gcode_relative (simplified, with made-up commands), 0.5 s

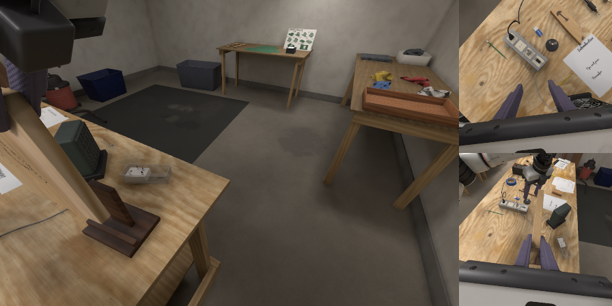R 340 238 378, 27 66 -71, 93 -37 0, 19. L 420 566 249, -10 28 -96, 94 35 0, 65. Base. Head 0 39. Camera 156 0 470, 78 0 -63, 0 -100 0

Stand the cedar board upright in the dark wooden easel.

T1 G91 G1 X10.4 Y-4.2 Z-101.2 A-0.6 B-0.9 C0.3 S0.4
T2 G91 G1 X-0.2 Y0.4 Z0.3
